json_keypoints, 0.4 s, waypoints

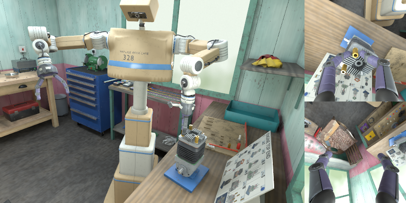R 405 -373 1212, 30 33 -89, -36 91 22, 120, tips 0 -68 146, 0 68 147. L 436 282 1101, 0 0 -100, -100 1 0, 21, tips 0 19 145, 0 -19 146. Base. Camera 1174 189 1519, -93 -8 -36, -11 99 6
{"right": {"points": [368.1, -412.7, 1318.7, 429.4, -436.0, 1196.3, 379.8, -309.2, 1227.0], "thumb": [0.0, -68.4, 145.9], "index": [0.0, 67.7, 146.9]}, "left": {"points": [436.3, 281.7, 1221.4, 415.5, 282.0, 1101.5, 456.2, 281.5, 1101.3], "thumb": [0.0, 18.7, 145.5], "index": [0.0, -18.6, 146.4]}, "base": [0.0, 0.0, 0.000]}

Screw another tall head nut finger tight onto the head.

{"right": {"points": [367.9, -412.9, 1318.5, 429.2, -436.1, 1196.2, 379.7, -309.3, 1226.9], "index": [0.0, 67.4, 147.0]}, "left": {"points": [435.3, 282.2, 1224.6, 419.7, 282.5, 1104.6, 451.7, 283.0, 1104.7], "thumb": [0.0, 14.7, 145.5], "index": [0.0, -13.6, 146.4]}, "base": [0.1, 0.0, 0.000]}
